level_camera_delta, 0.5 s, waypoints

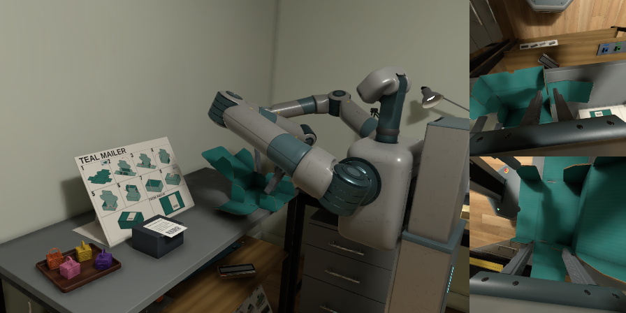R 175 496 1579, 12 98 -13, -86 16 49, 77. L 164 494 1341, -39 89 23, -51 0 -86, 29. Camera 1369, 1 27 96, 100 -5 0

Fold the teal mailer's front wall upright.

R502510500498499497501 L498537503500500500500
